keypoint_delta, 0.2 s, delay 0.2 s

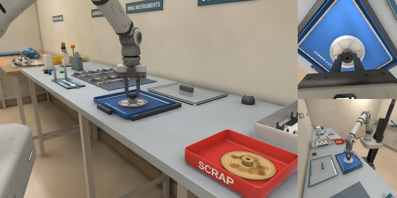R -69 251 897, 0 100 0, 100 0 2, 31. Camera 294, 0 29 96, 100 1 0

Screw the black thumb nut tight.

R501500500485498498510500501
